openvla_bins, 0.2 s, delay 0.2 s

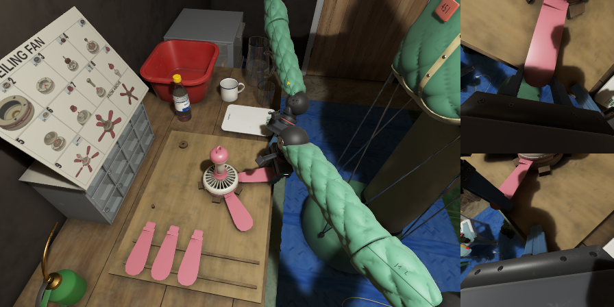R 151 -7 994, -47 86 22, -74 -51 43, 0. L 148 70 913, -15 51 85, -14 -86 49, 54. Camera 792, -1 -64 -77

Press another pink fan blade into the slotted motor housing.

128 128 128 128 128 128 0 128 128 128 128 128 128 152
